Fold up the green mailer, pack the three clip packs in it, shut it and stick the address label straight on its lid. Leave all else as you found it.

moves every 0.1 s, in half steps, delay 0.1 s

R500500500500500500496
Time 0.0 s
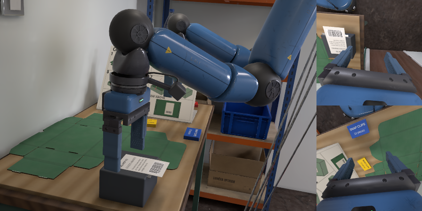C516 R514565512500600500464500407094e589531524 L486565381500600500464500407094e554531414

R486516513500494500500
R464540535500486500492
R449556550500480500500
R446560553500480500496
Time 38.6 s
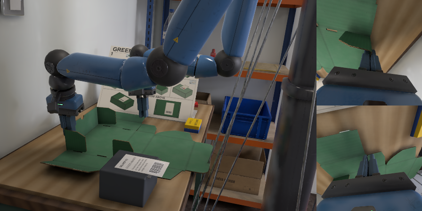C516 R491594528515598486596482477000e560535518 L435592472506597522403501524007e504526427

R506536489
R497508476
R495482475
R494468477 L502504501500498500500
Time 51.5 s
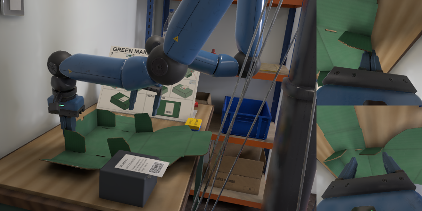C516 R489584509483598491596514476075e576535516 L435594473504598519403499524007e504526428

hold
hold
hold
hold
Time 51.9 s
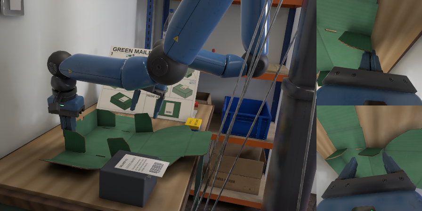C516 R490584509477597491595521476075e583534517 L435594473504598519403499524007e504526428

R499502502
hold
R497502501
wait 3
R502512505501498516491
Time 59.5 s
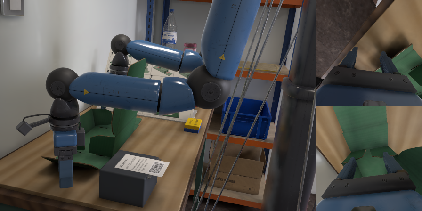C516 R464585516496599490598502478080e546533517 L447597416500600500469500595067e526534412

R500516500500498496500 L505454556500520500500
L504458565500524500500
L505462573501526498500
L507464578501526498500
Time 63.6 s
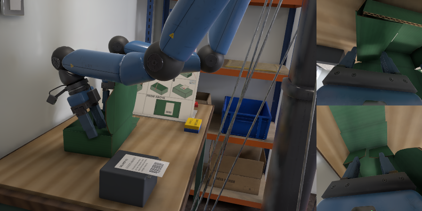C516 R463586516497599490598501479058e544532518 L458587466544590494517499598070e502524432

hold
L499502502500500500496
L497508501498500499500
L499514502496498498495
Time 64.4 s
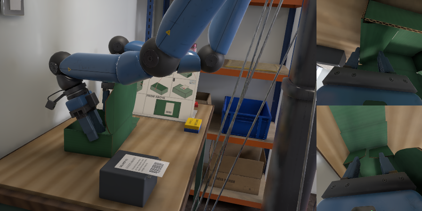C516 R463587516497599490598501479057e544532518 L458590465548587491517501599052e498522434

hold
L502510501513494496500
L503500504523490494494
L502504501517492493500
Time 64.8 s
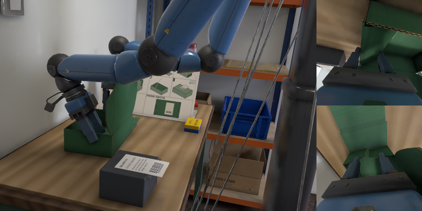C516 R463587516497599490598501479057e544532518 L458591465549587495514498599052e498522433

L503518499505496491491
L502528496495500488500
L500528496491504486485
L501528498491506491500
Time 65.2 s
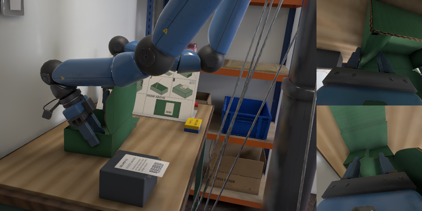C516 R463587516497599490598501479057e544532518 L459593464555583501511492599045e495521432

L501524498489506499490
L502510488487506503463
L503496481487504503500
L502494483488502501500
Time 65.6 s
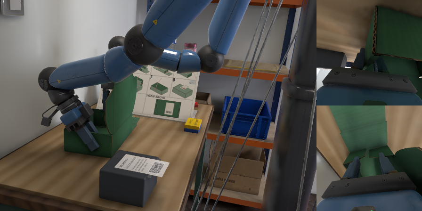C516 R463587516497599490598501479057e544532518 L458596462558581492515499599028e490516435

hold
hold
L501504494
hold
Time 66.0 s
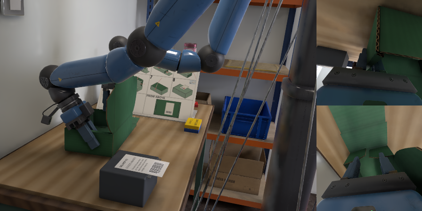C516 R463587516497599490598501479057e544532518 L459595460558581490516501599017e491517435

hold
hold
L501508498496500500496
L501516498
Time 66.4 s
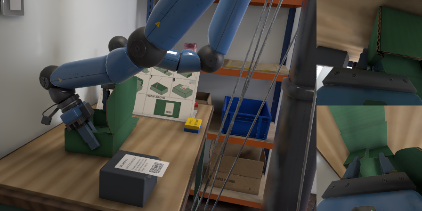C516 R463587516497599490598501479057e544532518 L459596460558581489516502599015e491518435

L501520498
L501528498
L500528500
L500526500497500501500
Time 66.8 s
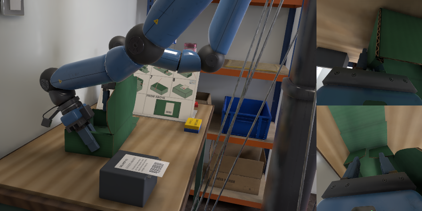C516 R463587516497599490598501479057e544532518 L459598460558581488517502599017e489516436

L501524498
L501524498496500498505
hold
hold
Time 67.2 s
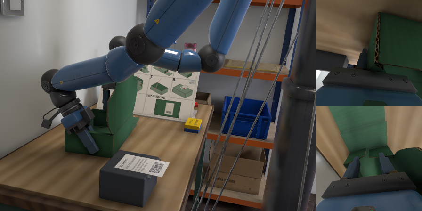C516 R463586516496599490598502479057e544532518 L458599460555583489517502599017e490516435

hold
L506510497494500490490
L506504497
L505498498
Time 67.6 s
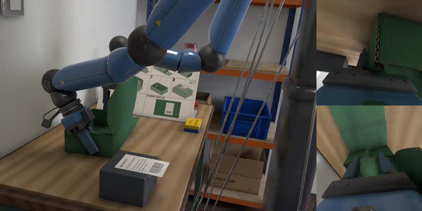C516 R463586516497599490598501479057e544532518 L458600460554584490516502599017e491517435

L505492498
L505492498
hold
hold
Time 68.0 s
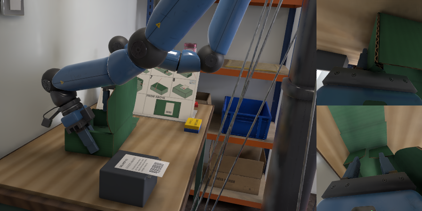C516 R463587516497599490598500479057e544532518 L458599460554583489517502598016e492518435

hold
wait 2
L503500499497498494510
L503500499497498494508
hold
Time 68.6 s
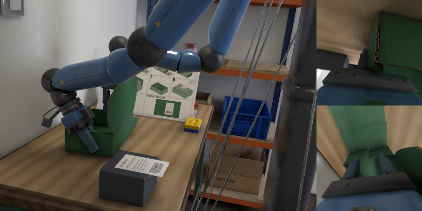C516 R463587516497599490598501479057e544532518 L458599460555583488517502598015e491517435

hold
L502500501
hold
L500500500496500498477
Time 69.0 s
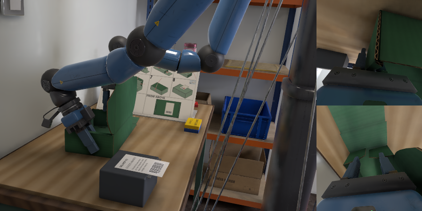C516 R463587516497599490598501479057e544532518 L459598460556582488517503599023e491517435

L498498499491500500500
L500498500491500500500
L499500502
hold
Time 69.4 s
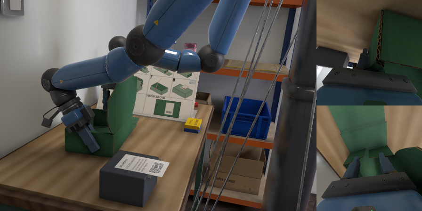C516 R463587516497599490598501479057e544532518 L459598459556581486516506598014e490517436

L499502502498500499500
L498500504501500498500
L498500504504502497500
L498500504503502499500
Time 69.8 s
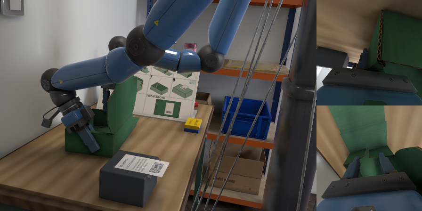C516 R463587516497599490598501479057e544532518 L459598459557581487516504599014e490517435

hold
hold
L499508502498500499504
L499516502
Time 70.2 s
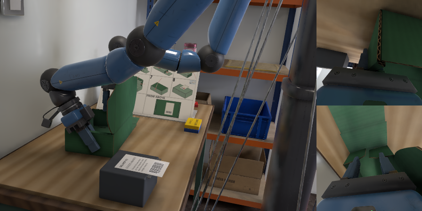C516 R463587516497599490598501479057e544532518 L459598459557581488517502599013e491517435

L499518502
L499522502
L499524502498500499504
L502524501
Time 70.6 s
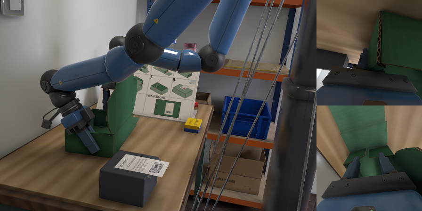C516 R463586516496599490598502479057e544532518 L459599459556582489517502599015e489516436

L502520501
hold
hold
hold
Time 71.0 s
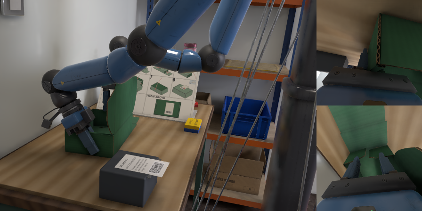C516 R463586516496599490598502479057e544532518 L458600460554584489517502599014e491517435

hold
R505518491 L504506500495498488490
R502510488500500496511 L504496500
R496480503 L504494500
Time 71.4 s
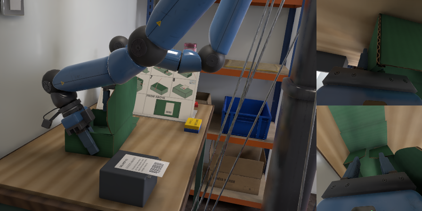C516 R463586515496599490598502479057e544532517 L458600460554584489516502599014e491517435

R493452523499498497500 L504496497
R498460535500484500500 L510496485500498496500
R510492537502470501500 L518496469504496497500
R517508536504464502500 L520494461505496498500
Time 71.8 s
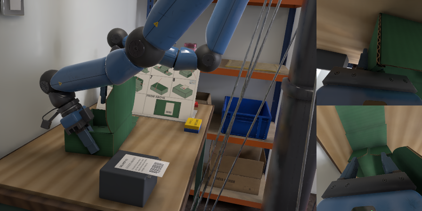C516 R462580519498599490599500484068e542532518 L459599459557582490516502599014e492518434

R520510535504462500500 L518494462507496499500
R517510536504464500500 L517494464509496500500
R516510538504464502500 L517494464509496500500
R516510540504464502500 L517494464509496500500
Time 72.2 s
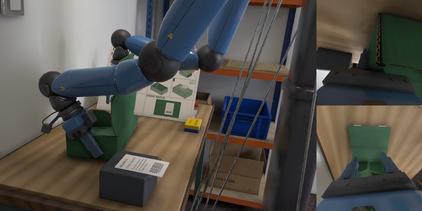C516 R466582527500600492599501511068e544532520 L463598450557582496512496599014e500525426

R516510540505464503500 L515496467506498501500
R517510536505462503500 L510498480504498500500
R517510536504462502500
R516510538504464500500
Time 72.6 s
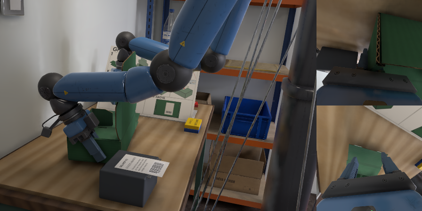C516 R470584536500600495592502539068e547533521 L466597444557582501510492599014e507528421

R516512540504464500500 L500498500501502498500
R515512537504464502500
R516512535504464502500
R515524532504468502500
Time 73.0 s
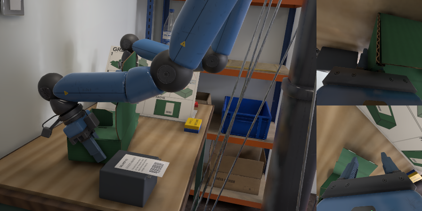C516 R473586544501600498578501563068e549533522 L466597444557582501510492599014e507528421

R511542526504476502500
R508570515502488501500
R503586508
R501558503
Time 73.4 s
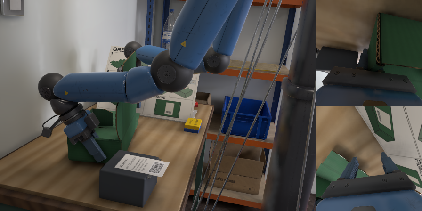C516 R476596550500600500565500576068e551534522 L466597443557582501510492599014e507528421

hold
hold
hold
R499500502
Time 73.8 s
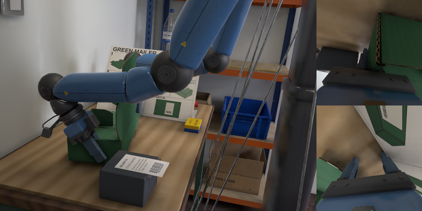C516 R476603550500600500565500576067e550533522 L466597443557582501510492599014e507528421

hold
hold
R498498499
hold
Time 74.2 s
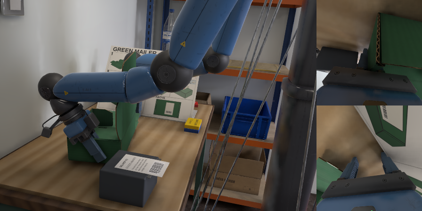C516 R476603550500600500565500576067e550533522 L466597443557582501510492599014e507528421

hold
hold
R501492494500496500500
R500482487500494500500
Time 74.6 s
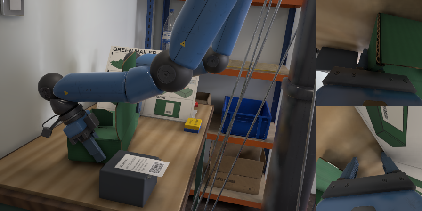C516 R475603550500600500565500576068e550533522 L466597444557582501510492599014e507528421

R498474478501492498500
R496466469500488500500 L499498502501500498500
R494460459498484499500 L500504504496500498500
R494458452498482499500 L500506509490500497500
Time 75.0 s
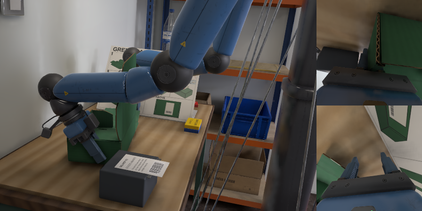C516 R475597546500600501560500580066e551534521 L466597443557582500510493599014e507528421

R492456446500480500500 L500510509489498499500
R493458440500478500500 L499512506489498499500
R492460433500476500500 L500508504492498498500
R491464430500474500500
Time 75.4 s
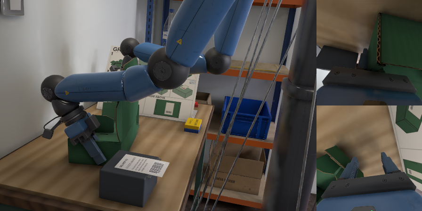C516 R473589537500600500550500587067e551534519 L466599444557582493511501599014e505527424

R486466427501472498500
R485468425499472497500
R487476421498472499500
R489486420498474499500
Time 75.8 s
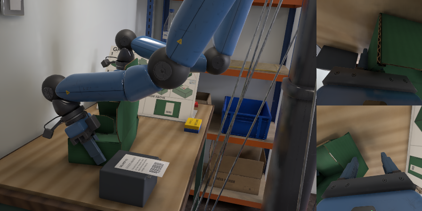C516 R471581521500600501532499595067e549533517 L466599444556583492511502599014e505527424

R490494423497476496500
R490502427497480494500
R495514444493488487500
R501524460488496480500
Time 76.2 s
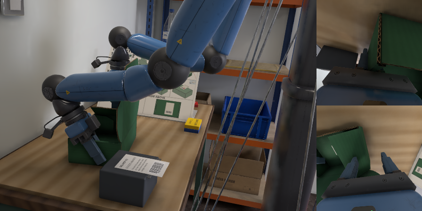C516 R468578502502600500512500599067e545532513 L466599444556583492511502599014e505527424

R506528476484500478500
R506528489482502477500
R504518497
R500506500496500495497
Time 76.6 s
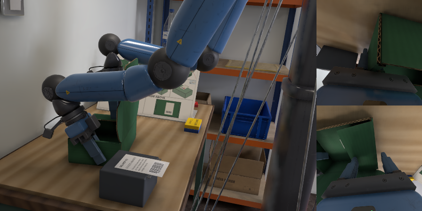C516 R469584496518598489511509599068e537530512 L466599444556583492510502599014e505527424

hold
hold
hold
hold
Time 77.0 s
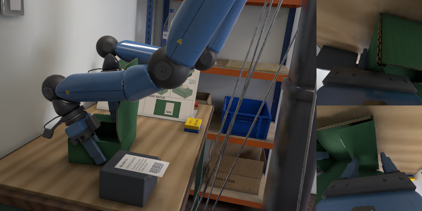C516 R469584495520597487512511599065e537530513 L466599444556583492510502599014e505527424

hold
R504512497495502488493
R506522492487504477487
R507524495489502474500
R509526496493500474494
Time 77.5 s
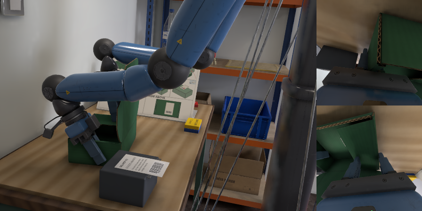C516 R470586495527595483514514598053e533529513 L466599444556583492510502599014e505527424

R510530498497500471500
R512532499500498470492 L504502502
R512536502505494473500
R512534502508492475490
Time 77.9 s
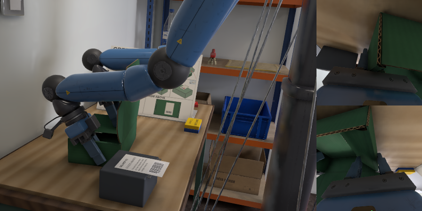C516 R472591496546587481517512598044e522524513 L466599444556583492511502599014e505527424

R510530503511490483500
R508524502514488491490
R507516513518492496463
R508512520516496499500
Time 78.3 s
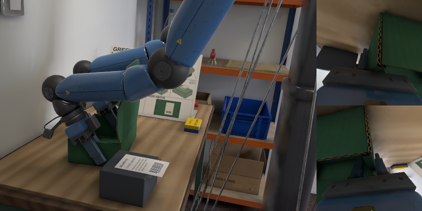C516 R473596498559581493511500599031e511516510 L466599444556583492511502599014e505527424

R508510520513498500500
hold
R507512513504498500500
R508512511503498499500
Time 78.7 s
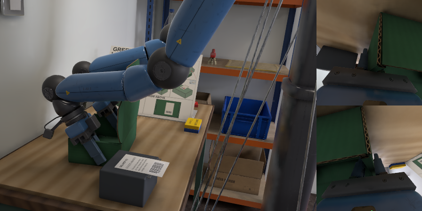C516 R474596499559581496511497599027e511516510 L466599444556582492511502599014e505527424

hold
R507512508509496500500
hold
hold
